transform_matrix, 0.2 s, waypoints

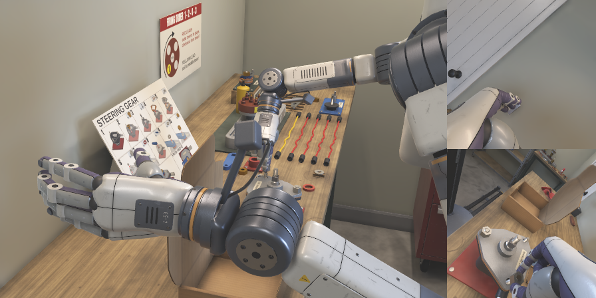R 532 -290 128, 0 0 -100, -25 97 0, 5, tips 15 32 124, 15 61 125, 7 44 63, -10 42 56, -22 42 51. L 400 466 458, 91 -40 3, -40 -91 -9, 96, tips 15 12 123, 21 -106 124, 4 -106 125, -13 -107 122, -28 -104 102. Base. Camera -20 886 725, 46 -79 -39, -86 -51 2
right matrix: -0.969 -0.245 0.002 0.532 -0.245 0.969 -0.001 -0.290 -0.002 -0.001 -1.000 0.128; gripper: 0.005; thumb: 0.015 0.032 0.124; index: 0.015 0.061 0.125; middle: 0.007 0.044 0.063; ring: -0.010 0.042 0.056; little: -0.022 0.042 0.051
left matrix: -0.062 -0.399 0.915 0.400 -0.070 -0.912 -0.403 0.466 0.996 -0.089 0.029 0.458; gripper: 0.096; thumb: 0.015 0.012 0.123; index: 0.021 -0.106 0.124; middle: 0.004 -0.106 0.125; ring: -0.013 -0.107 0.122; little: -0.028 -0.104 0.102
base: 0.000 0.000 0.000

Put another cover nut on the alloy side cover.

right matrix: -0.969 -0.246 0.002 0.533 -0.246 0.969 -0.001 -0.290 -0.002 -0.002 -1.000 0.128; gripper: 0.000; thumb: 0.016 0.045 0.119; index: 0.017 0.049 0.121; ring: -0.011 0.042 0.056; little: -0.022 0.042 0.050
left matrix: -0.062 -0.399 0.915 0.400 -0.070 -0.912 -0.403 0.467 0.996 -0.089 0.029 0.458
